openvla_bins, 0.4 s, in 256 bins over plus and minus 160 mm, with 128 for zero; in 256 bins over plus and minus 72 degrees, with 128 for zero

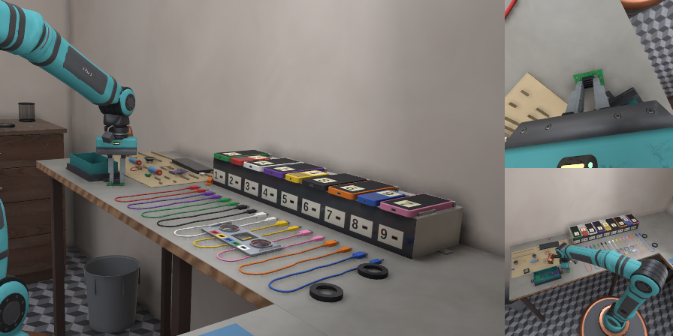R -393 30 1484, -5 98 20, -98 -1 -21, 18. Camera 360, 5 -98 -20

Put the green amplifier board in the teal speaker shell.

129 102 124 128 128 128 29
